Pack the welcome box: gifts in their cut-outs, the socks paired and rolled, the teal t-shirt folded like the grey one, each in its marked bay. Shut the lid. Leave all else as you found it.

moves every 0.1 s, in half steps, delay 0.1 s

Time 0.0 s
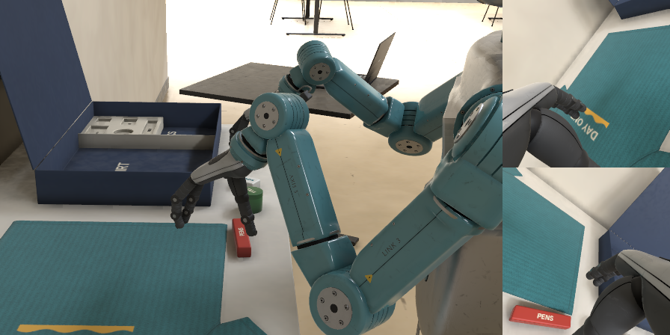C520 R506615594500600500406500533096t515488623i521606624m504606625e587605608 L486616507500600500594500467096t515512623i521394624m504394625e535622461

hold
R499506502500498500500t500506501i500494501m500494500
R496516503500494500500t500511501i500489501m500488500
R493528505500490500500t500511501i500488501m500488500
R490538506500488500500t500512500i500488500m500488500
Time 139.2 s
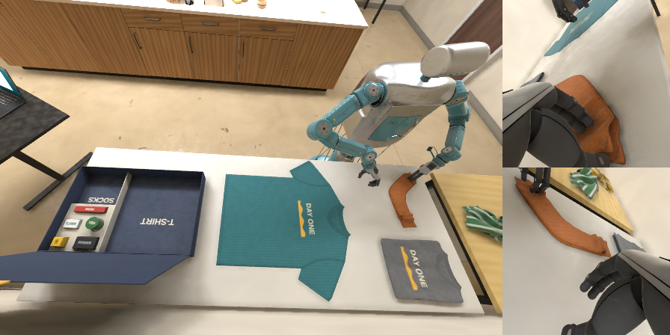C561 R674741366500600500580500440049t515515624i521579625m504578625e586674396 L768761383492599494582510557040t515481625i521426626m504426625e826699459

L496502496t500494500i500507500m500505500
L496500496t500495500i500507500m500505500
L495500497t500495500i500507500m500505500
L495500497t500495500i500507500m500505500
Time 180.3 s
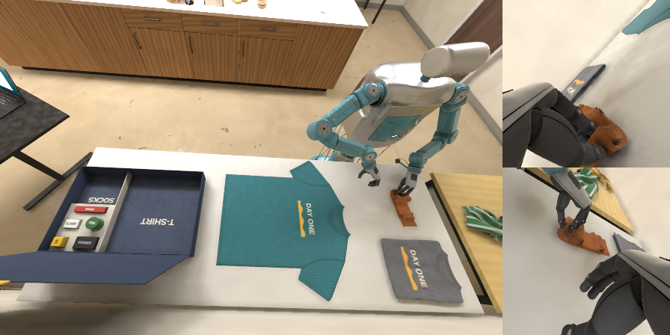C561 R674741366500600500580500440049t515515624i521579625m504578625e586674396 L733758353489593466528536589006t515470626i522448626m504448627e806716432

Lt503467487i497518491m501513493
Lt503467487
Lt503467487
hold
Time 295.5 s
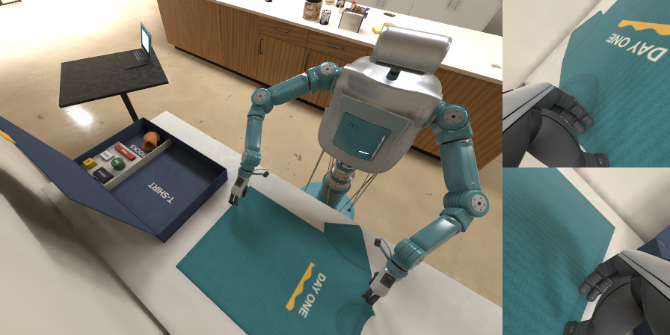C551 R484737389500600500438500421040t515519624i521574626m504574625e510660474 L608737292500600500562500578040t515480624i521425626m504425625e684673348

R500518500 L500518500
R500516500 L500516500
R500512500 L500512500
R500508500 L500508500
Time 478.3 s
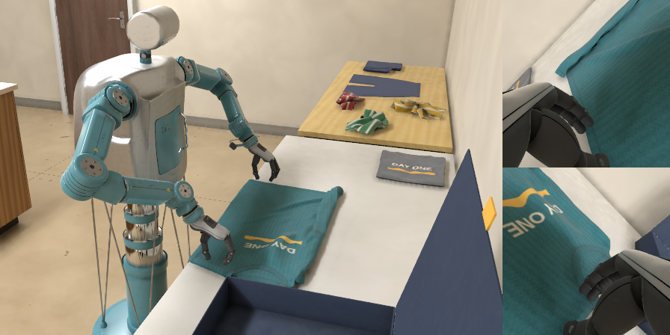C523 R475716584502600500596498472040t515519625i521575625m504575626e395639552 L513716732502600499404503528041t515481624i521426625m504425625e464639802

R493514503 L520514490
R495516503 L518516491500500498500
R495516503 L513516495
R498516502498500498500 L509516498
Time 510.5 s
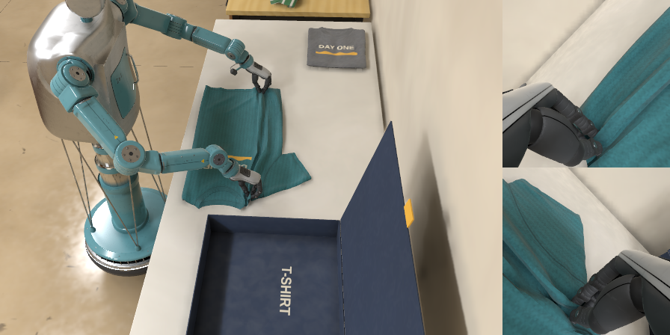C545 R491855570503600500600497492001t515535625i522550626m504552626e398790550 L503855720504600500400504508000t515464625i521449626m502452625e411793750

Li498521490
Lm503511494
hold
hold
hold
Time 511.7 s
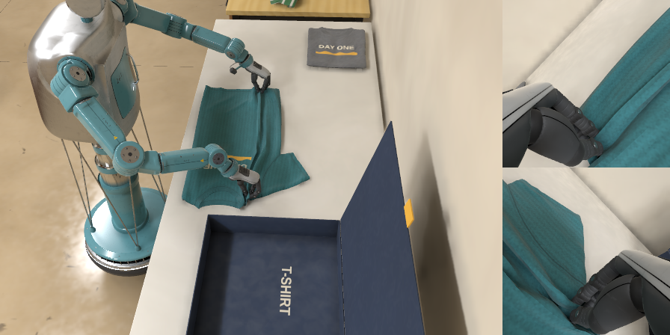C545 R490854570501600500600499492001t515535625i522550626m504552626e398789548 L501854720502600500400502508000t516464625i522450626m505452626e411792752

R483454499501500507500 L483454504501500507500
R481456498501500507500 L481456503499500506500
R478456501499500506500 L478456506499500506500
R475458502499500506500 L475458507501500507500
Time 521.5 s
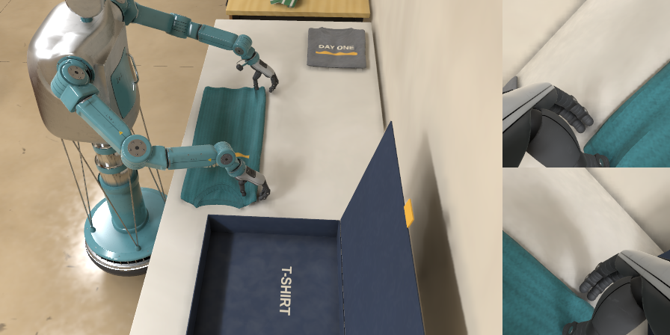C545 R493854567492600501599508492045t515517624i521577625m504576625e404787553 L505854722491600501401491508044t515483624i521424625m504424625e417790746

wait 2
R503500499501500498500 L502500501499500497500
R504500500500500496500 L504500500
R504500500501500494500 L506498501501500494500
R507498499499500493500 L507498499499500491500
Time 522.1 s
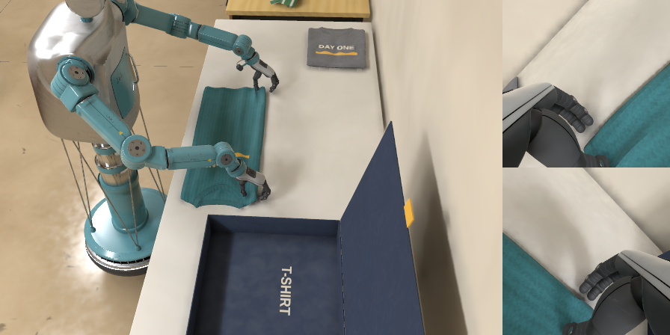C545 R493854567493600501599507492045t515517624i521576625m504577625e403787553 L505854722492600501401492508044t515483624i521424625m504423625e417790746

R507498499499500491500 L507498499498500490500
R508498501499500491500 L507498499498500490500
R507498499499500491500 L507496499499500491500
R507494499 L507496499
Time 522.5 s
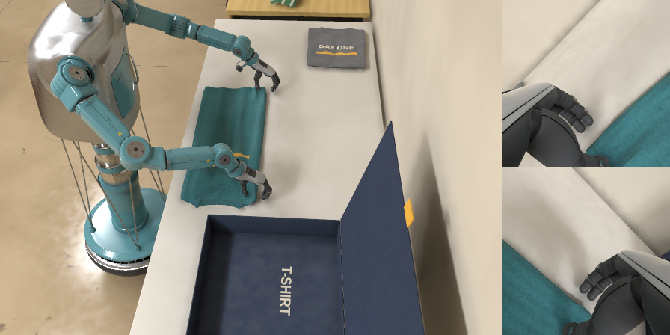C545 R495853567499600500600501492045t515517624i521576625m504577625e402788553 L507854721499600500400499508045t515483624i521424625m504423625e416791747

R505490498500500496500 L506492501500500496500
R505486498498500495500 L504486500500500496500
R501476498498500495500 L500474500500500496500
R499462502500500496500 L498462499500500496500
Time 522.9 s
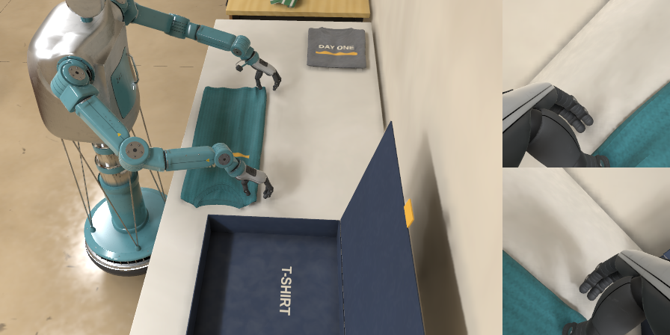C545 R496852567503600500600497492045t515517624i521576625m504577625e402788552 L508852721503600500400503508045t515483624i521424625m504423625e415791747

R495448502 L495450502
R491444501e493476471 L491444501
R494462499 L493460501e498484521
L498486499e501490509
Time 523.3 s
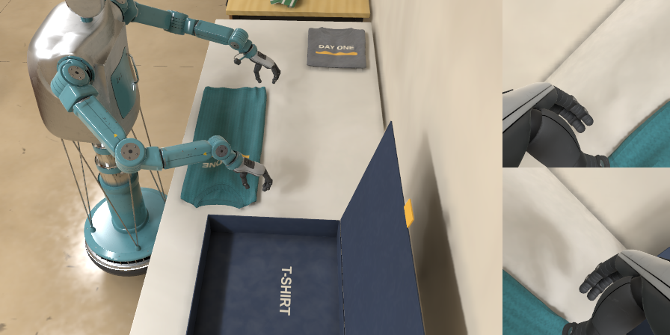C545 R496841567505600499600495492045t515517624i521576625m504577625e400785547 L507842721505600500400505508045t515483624i521424625m504423625e414789752

hold
hold
R495496517 L497496488500506500500
R491492537500504500500 L494492473500512500500
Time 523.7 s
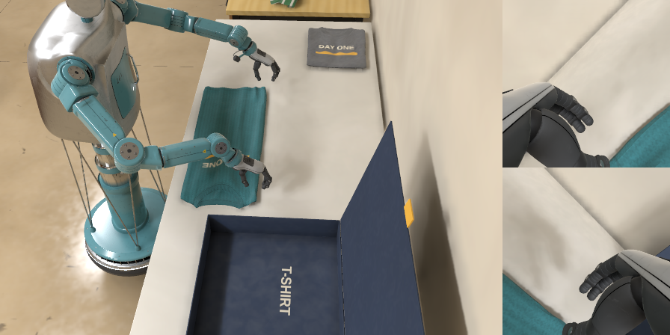C545 R495840567505600499600495492045t515517624i521576625m504577625e400784546 L507840721505600500400505508045t515483624i521424625m504423625e414787753

R484488558500506500500 L490488457502520501500
R479484574501508503500 L487484444501528503500
R477482579501508503500 L483482438499530502500
R478482582501508503500 L483484438499530502500
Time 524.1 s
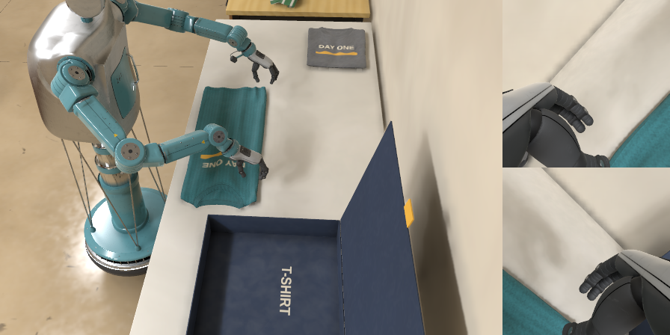C545 R492837578505600500599495488045t515517624i521576625m504577625e400786548 L505838713504600500403504522045t515483624i521424625m504423625e415787752

R478484582499508502500 L485484439502530501500
R478484582499508502500 L486482437502530501500
R476484581501508503500 L486482437501530503500
R476482581501508503500e522504540 L485482439501530503500
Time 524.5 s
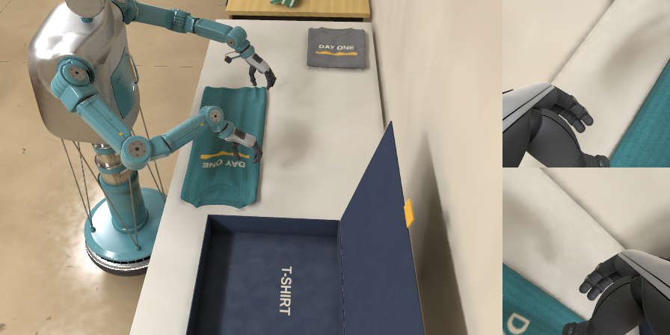C545 R487834596503600499598497482045t515517624i521576625m504577625e404789555 L502834700504600500410504543045t515483624i521424625m504423625e417786750

R478482582499508502500e525502543 L485482439499530502500
R478482582499508502500 L485484439499530502500
R478484582501508503500 L485484439501530503500
R479482580502508501500 L485484439501530503500
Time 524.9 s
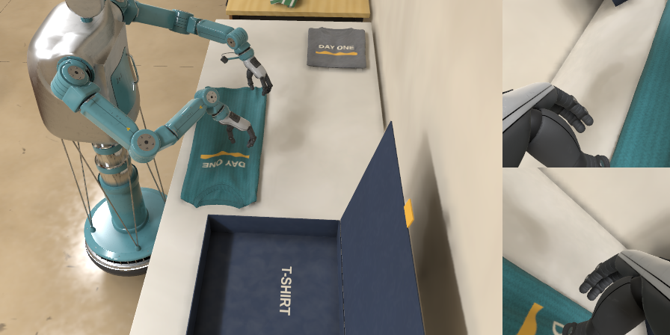C545 R482830613502600499597498476045t515517624i521576625m504577625e409790564 L498830686502600499422502562045t515483624i521424625m504423625e421785745

R476484581501508503500 L486482437499530502500
R477484579499508502500 L485482439500530500500
R480484572499506502500 L486484446502526501500
R482486562499506502500e515492552 L487486453501524503500
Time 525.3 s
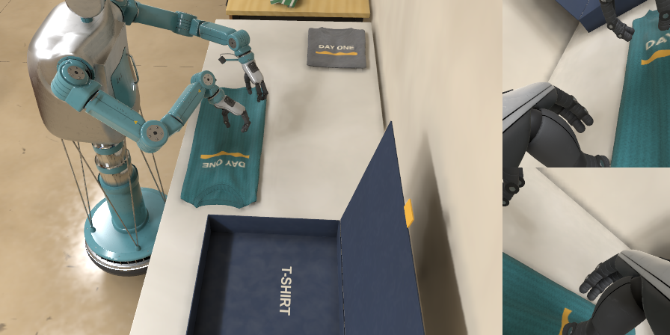C545 R477826630501600500595499470045t515517624i521576625m504577625e413791578 L495826673501600500438501578045t515483624i521424625m504423625e425783738

R486490548e511492540 L492488464499518502500
R492494534500504500500e507496529 L493494475500512500500
R497498518 L497498488
L500498496500502500500
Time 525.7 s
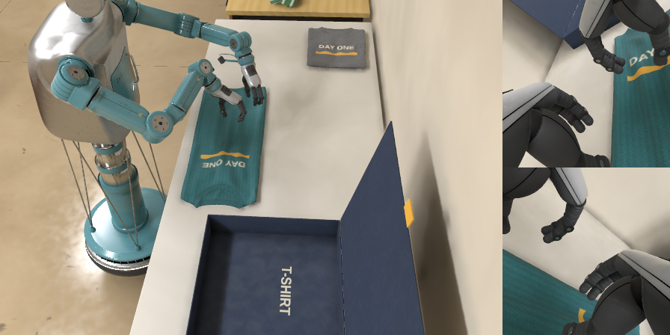C545 R474824641500600499594500466045t515517624i521576625m504577625e415790587 L493824665500600500449500586045t515483624i521424625m504423625e428782733

hold
hold
R500500500
B499504495
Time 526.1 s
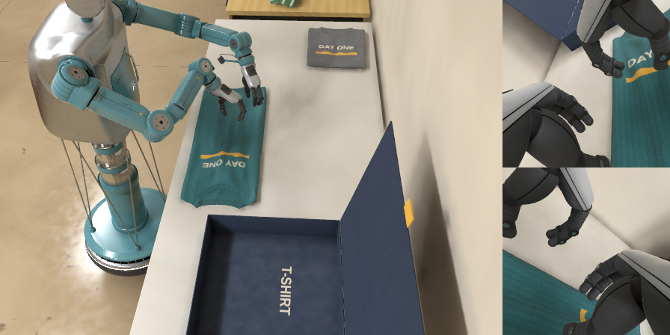C545 R474824642500600500594500466045t515517624i521576625m504577625e415790588 L493824665500600500450500586045t515483624i521424625m504423625e428782732

B498512486
B497520476
B496528467
B495536459
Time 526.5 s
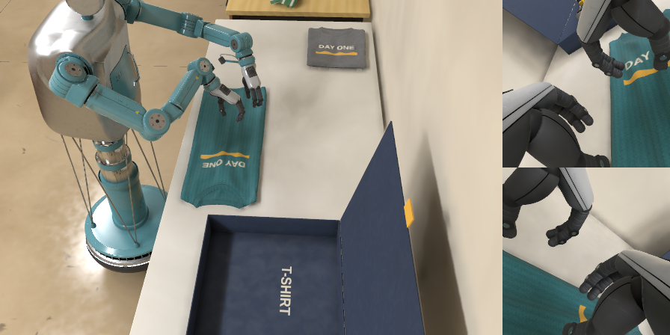C545 R473824641500600500592500461045t515517624i521576625m504577625e412790589 L493824663500600500454500589045t515483624i521424625m504423625e431782733

B495543451
B495549443
B494554437
R500500500 B494558432
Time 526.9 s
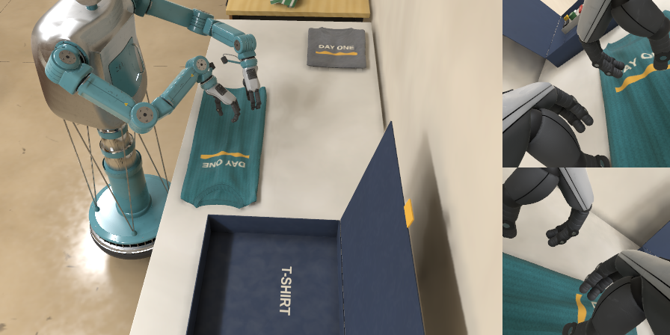C545 R470824641500600500586500449045t515517624i521576625m504577625e402790599 L492824660500600500467500594045t515483624i521424625m504423625e442782738

B494562428
B494565424
B494567422
B494567421
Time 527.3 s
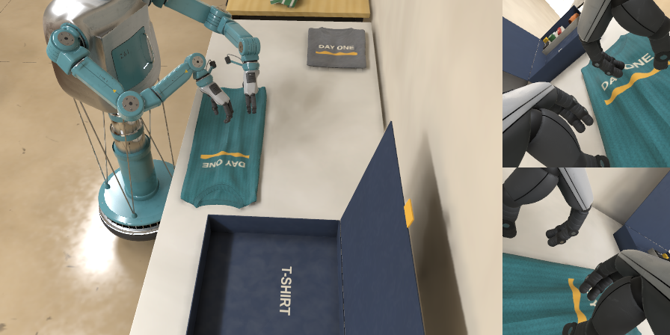C545 R464824641500600500570500429045t515517624i521576625m504577625e389790615 L490824654500600500492500600045t515483624i521424625m504423625e459782742

B494567422
B494566424
B494563426
B494559430
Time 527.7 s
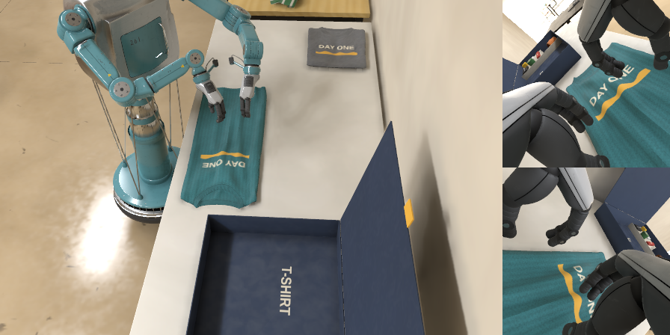C545 R459824643500600500551500414045t515517624i521576625m504577625e379790635 L487824649500600500516500599045t515483624i521424625m504423625e478782742

B494555435
B495550442
B495544449
B495538456
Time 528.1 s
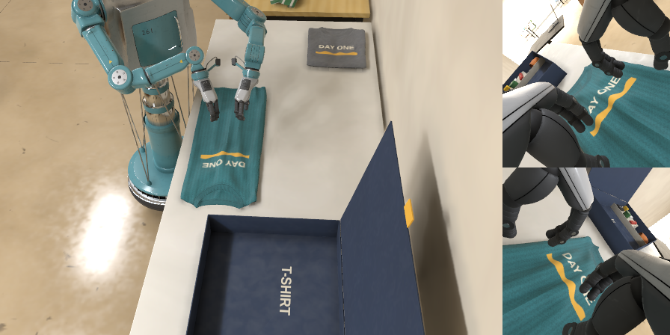C545 R455824645500600500534500406045t515517624i521576625m504577625e375790654 L484824645500600500535500594045t515483624i521424625m504423625e494782738

B496530464
B497522473
B498514483
B499507493
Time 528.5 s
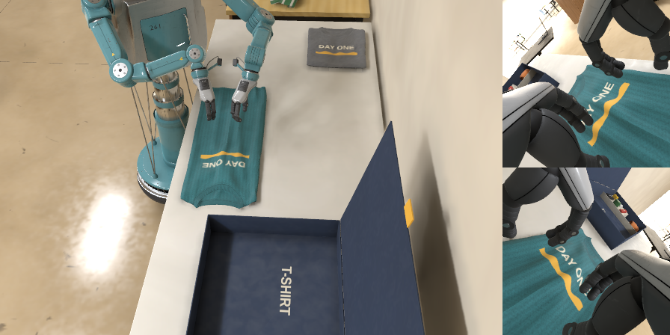C545 R453824646500600500524500403045t515517624i521576625m504577625e375790664 L482824643500600500544500590045t515483624i521424625m504423625e502782734

hold
hold
hold
hold
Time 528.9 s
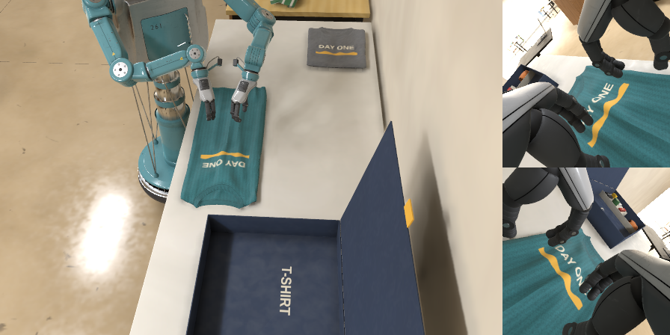C545 R453824646500600500523500403045t515517624i521576625m504577625e375790665 L482824643500600500545500589045t515483624i521424625m504423625e503782734

hold
R499510502 L499510502
R499524502 L498524504500498500500
R499538502498498499500 L500538504499496502500
R500546504 L501546507497496501500
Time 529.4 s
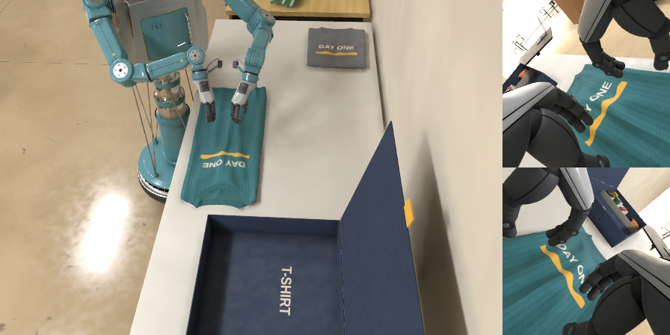C545 R453827646500600500523500403045t515517624i521576625m504577625e375791666 L482827643500600500544500590045t515483624i521424625m504423625e503783734

R499552506498498499500 L501550507497496501500
R500554504498498499500 L501552509498496499500
R500552504498498499500 L499552506498496499500
R500552504498498499500 L499554506499496502500
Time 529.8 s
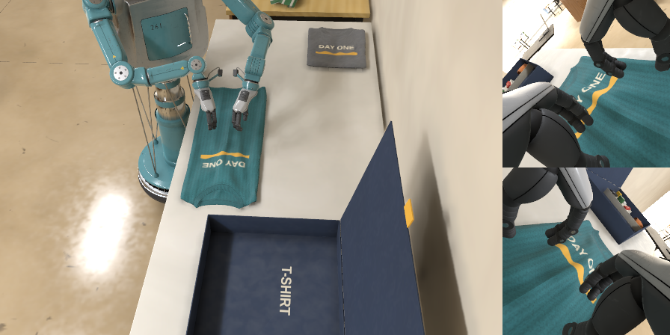C545 R453838647500600498525498403045t515517624i521576625m504577625e373796669 L482838645500600498541502591045t515483624i521424625m504423625e501788737

R500552504 L500554504499496502500
R499552502e496510509 L501550503
R499546502500498500500 L501546503
R500540500 L501540503
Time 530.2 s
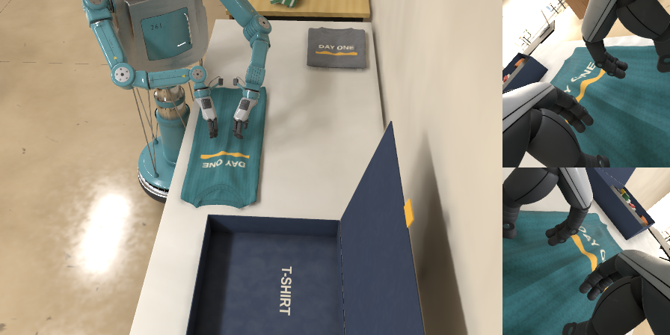C545 R453849648500600497526497403045t515517624i521576625m504577625e372799672 L482849646499600498539502592045t515483624i521424625m504423625e499792739

R500532500 L499532502
R500520500 L500520500
R500510500 L500510500
L500504500
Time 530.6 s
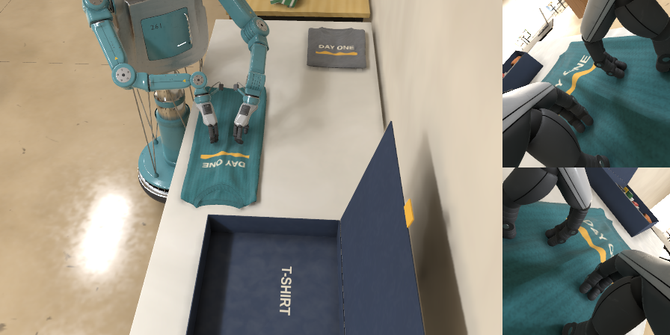C545 R453855648500600497526497404044t515517624i521576625m504577625e372800673 L482855646499600498539502592045t515483624i521424625m504423625e496794738

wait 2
Rt500504500i500497500m500497500 Lt501497500i500503500m500503500
Rt500506500i500495500m500495500 Lt500495500i500505500m500505500
Ri500495500m500495500 L500504500i500505500
R498504499t500505500i500495500m500495500 Lt500495500i500505500m500505500
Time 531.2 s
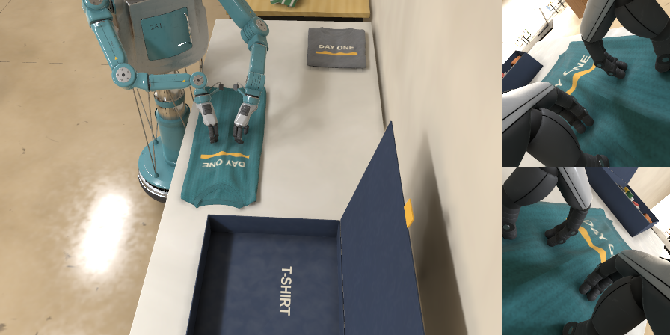C545 R453855648501600498526498404040t515519624i521574625m504574625e372800673 L482855646499600498539502592041t515482624i521426625m504425625e496794738

Rt500505500i500495500m500495500 Lt500496500i500506500m500505500
Ri500495500m500495500 Lt500496500m500505500
Rt500505500i500495500m500494500 Lt500496500i500506500m500505500
Rt500505500i500495500m500494500 Lt501495500i500506500m500505500
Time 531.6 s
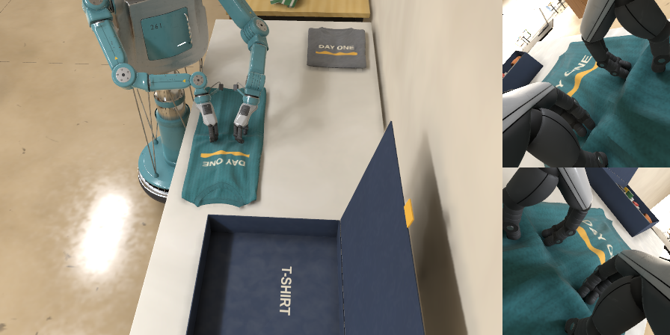C545 R453855648501600498526498404030t515523625i521568625m504569626e372801673 L482855646499600498539502592032t515478624i521432626m504431625e496795738

Rt500505500i500495500m500494500 Lt501495500i500506500m500505500
Rt500506500i500495500m500494500 Lt501495500i500507500m500505500
Rt501506500i500495500m500494500 Lt500494500i500507500m500505500
Rt501506500i500494500m500494500 Lt500494500i500507500m500505500
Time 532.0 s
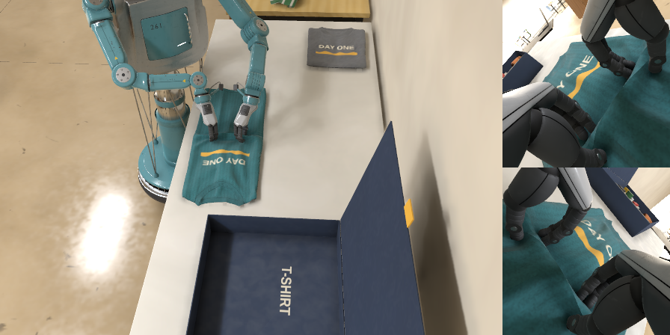C545 R453855648501600498526498404019t515528625i521562626m504562626e372801673 L482855646499600498539503592022t515474625i521438626m504437625e496795738

Rt500507500i500494500m500494500 Lt500494500i500508499m500505500
Rt500507499i500494499m500493499 Lt500493500i500508499m500505500
Rt500508499i500494499m500493499 Lt500493500i500508499m500506500
Rt500504499i500494500m500493499 Lt500492499i500507498m500506499
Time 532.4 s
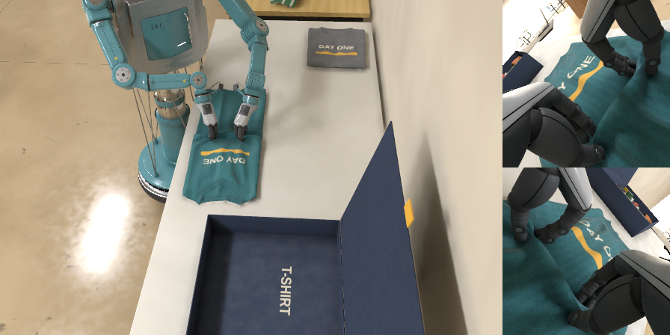C545 R453855648501600498526497404008t515533625i521556626m504556626e372800673 L482855646499600498539503592011t515470625i521445626m504442626e496795738

Rt500503499i500495500m500493499 Lt500497499i500507498m500507499
Ri500493499m500498499 Li499504499m500507499
Rt500511497i500493497m500496497 Li499502500
Rt502523492i499487494m501492495 Lm500506499
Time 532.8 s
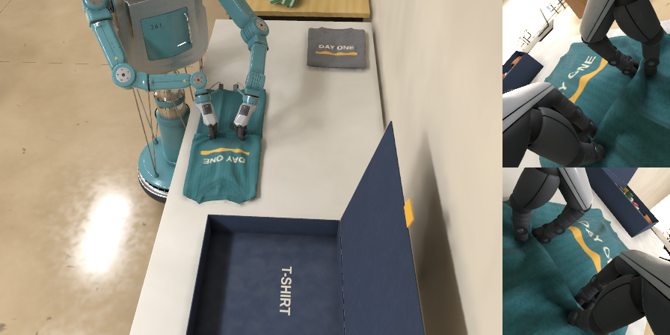C545 R453855648501600497526497404005t515532625i521552626m504552627e372800673 L482855646499600498539503592006t515469625i522449626m504447626e496794738

Rt503534486i498481490m501488494 Lt501484496i499509497m500504498
Rt503535485i497479490m501488494 Lt502473491i498517493m500507496
L502506501500498500500t504464485i497523489m501510494
hold
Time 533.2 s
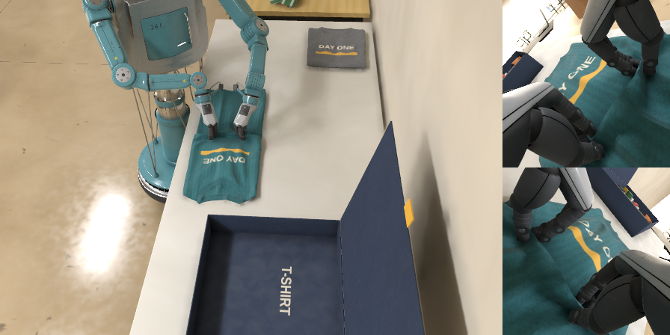C545 R453855648501600497526497404002t515535625i521552626m503552626e372801673 L482855646499600498539503592002t515468625i521450626m504450625e496795738

Rt504534484i498478489 Lt504465484i497522489m501509495
Rt504535484m502488494 Lt504464484m500509495
hold
Ri497478489 Lm501510495
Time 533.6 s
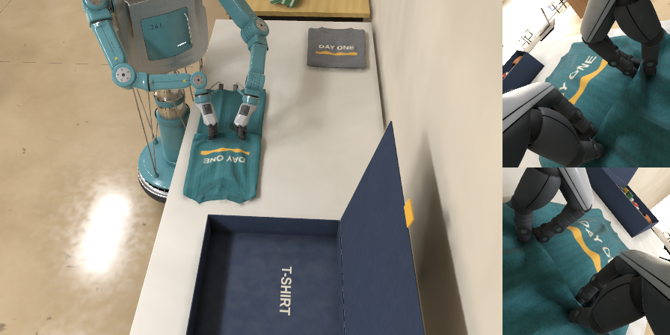C545 R453855648501600497526497404002t515535625i521551626m502551626e372801673 L482855646499600497538503592001t515467625i522451625m504451625e496795738

Rm504488494
hold
Lt503463484
hold
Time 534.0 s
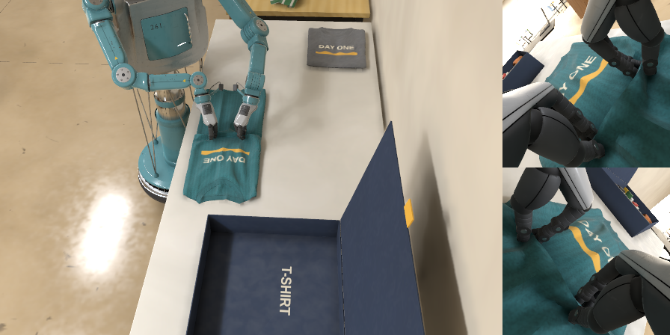C545 R453855648501600497526497404002t516535625i522551626m506551626e372800673 L482855646499600497538503592001t516468625i522451625m508452625e496795738

hold
hold
hold
R500506500
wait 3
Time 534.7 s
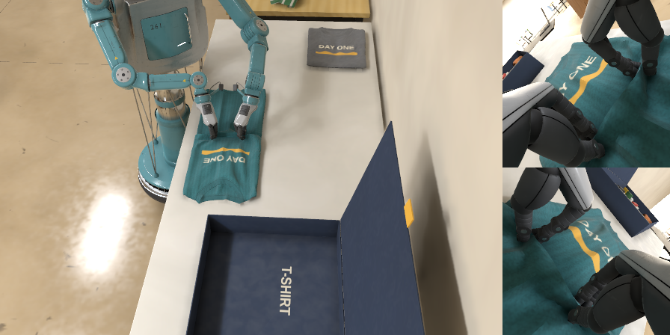C545 R453855648501600497526497404002t517534625i522551626m508551626e372800673 L482855646499600497538503592001t516467625i522451625m508452625e496795738

hold
R498496499500500500500 L501496503
R498486499 L501486503
R498472499 L502470501
R499458502498500499500 L502458501497500501500
R500454500 L502454501
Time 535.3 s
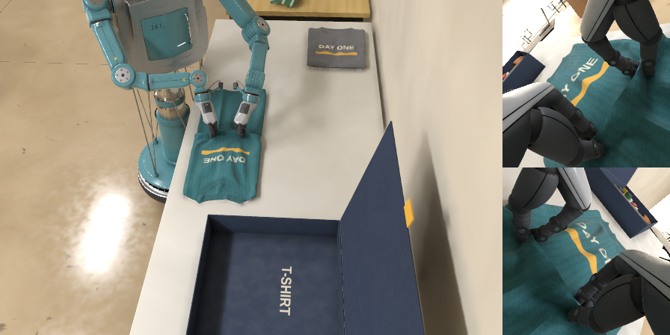C545 R453852648501600497526497404002t517535625i522551626m508551626e372800672 L482852646499600498538503592001t516467625i522451625m508452625e498794739

R500456500498500499500 L502456501
R500456500498500499500e500484485 L501456498499500502500
R498456499 L500456500
R498454499497500501500 L502454501497500501500
